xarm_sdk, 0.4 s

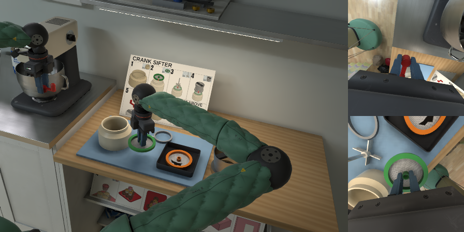R 659 -333 103, 1 1 -100, -85 -53 -1, 17. L 734 61 256, 0 0 -100, 97 -25 0, 23. Camera -309 -424 872, 84 -2 -55, 4 -100 9
right.set_servo_cartesian([659.4, -333.1, 103.0, -179.5, 0.2, -58.3])
right.set_gripper_position(131)
left.set_servo_cartesian([734.1, 60.9, 255.5, 179.9, 0.0, 75.5])
left.set_gripper_position(178)

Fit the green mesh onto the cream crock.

right.set_servo_cartesian([702.1, -277.3, 155.6, -179.7, 0.2, -58.3])
right.set_gripper_position(0)
left.set_servo_cartesian([735.0, 61.3, 254.8, 179.9, 0.0, 75.5])
left.set_gripper_position(0)
